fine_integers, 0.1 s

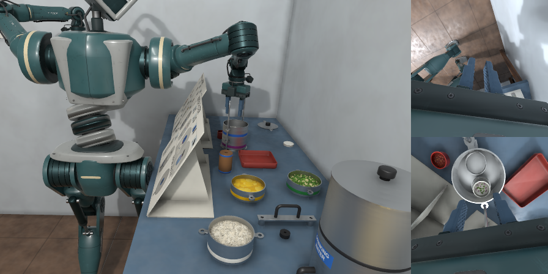R 164 -500 171, 1 0 -100, -58 -81 -1, 48. L 451 232 320, -1 0 -100, 80 -59 -1, 18. Base. Camera -994 -333 521, 93 -4 -38, -3 -100 5
16380,-50048,17054,-29845,9575,-188,4847,45101,23164,32018,-28004,-14120,59,1778,0,0,0

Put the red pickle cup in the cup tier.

19654,-49398,19354,-30334,7867,12,5347,45118,23161,31990,-28002,-14122,64,1778,-20,6,-1
